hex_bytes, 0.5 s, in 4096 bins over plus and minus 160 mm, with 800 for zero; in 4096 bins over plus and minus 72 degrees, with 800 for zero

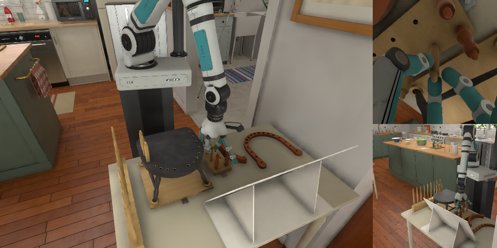R 105 566 630, 0 100 0, -93 0 -37, 16, tips 0 -16 146, 113 -37 129, 10 13 146, -10 13 147, -108 -35 133. Base. Camera 662, 0 58 82, 100 0 0

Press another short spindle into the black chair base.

80080182C800800800FFF80083B7F28008008007D27C87F482A7C77F6800800800800800800
